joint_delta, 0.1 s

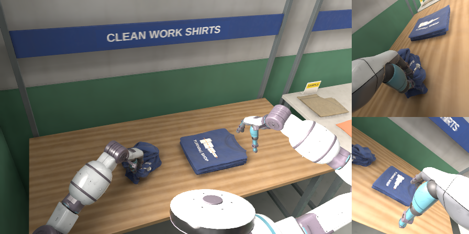R joints 44 102 19 122 94 -76 37, 588 -429 314, 0 0 -100, 100 0 0, 119, tips 21 -14 152, 30 130 154, 6 130 155. L joints 98 42 -51 109 70 -76 8, 754 88 80, 1 -2 -100, -67 74 -3, 2, tips 22 -45 153, 31 -67 154, 6 -68 154. Torso joints 280. Base. Camera -255 331 1262, 72 -31 -62, -34 -94 8

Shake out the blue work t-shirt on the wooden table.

L527495518497516480510498t503471488i497519491m501509496 B500500500
